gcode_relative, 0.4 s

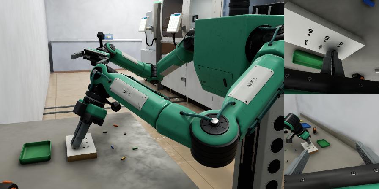R 599 -277 234, 59 80 -11, 80 -55 24, 110. L 677 118 37, 47 17 -86, -32 95 1, 4. Camera 706 833 350, -30 -92 -24, -95 31 0

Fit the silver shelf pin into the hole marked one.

T2 G91 G1 X-0.1 Y0.0 Z-2.9 A0.0 B0.0 C0.0 S0.4
